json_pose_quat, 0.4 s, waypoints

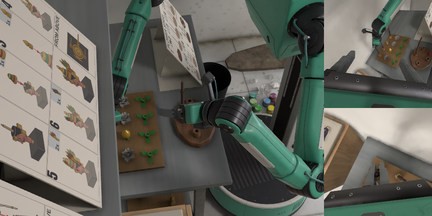R 771 100 210, 45 22 -87, 44 -90 0, 8. L 533 309 522, 48 -69 -55, -87 -25 -43, 110. Camera 728 1007 1467, -13 -60 -79, -96 27 -5
{"right": {"position": [0.771, 0.100, 0.210], "rotation": [0.057, -0.941, -0.219, -0.252], "gripper": 0.008}, "left": {"position": [0.533, 0.309, 0.522], "rotation": [0.099, 0.640, -0.604, 0.464], "gripper": 0.110}}

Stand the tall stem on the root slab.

{"right": {"position": [0.632, 0.128, 0.245], "rotation": [0.047, -0.950, -0.178, -0.254], "gripper": 0.000}, "left": {"rotation": [0.098, 0.640, -0.604, 0.464]}}
